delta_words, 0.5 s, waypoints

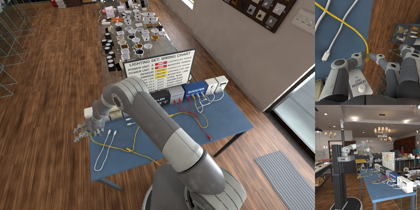R -444 885 398, -47 86 -18, -78 -51 -36, 5, tips 0 -15 175, 30 97 176, 0 13 177, -30 94 176. Base. Head 5 54. Camera 970, 0 81 59, 100 0 0

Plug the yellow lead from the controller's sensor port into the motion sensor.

R down 24 away 42 tipnear 1 cw 8 tipleft 3 close 5t500520490i500500500m500469483 B500500500
